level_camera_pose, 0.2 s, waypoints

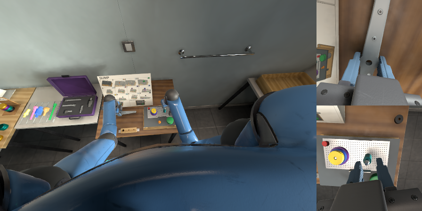R 61 732 381, -7 97 21, 95 0 30, 31. L -340 872 387, 1 100 0, 7 0 -100, 38. Base. Camera 905, 0 89 47, 100 0 0
R515683345493597521595500530031 L415718347501600500507500400038 B500500500

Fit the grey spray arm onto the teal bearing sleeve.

R520680348488598515583502555031 L422709346504600500507500400000
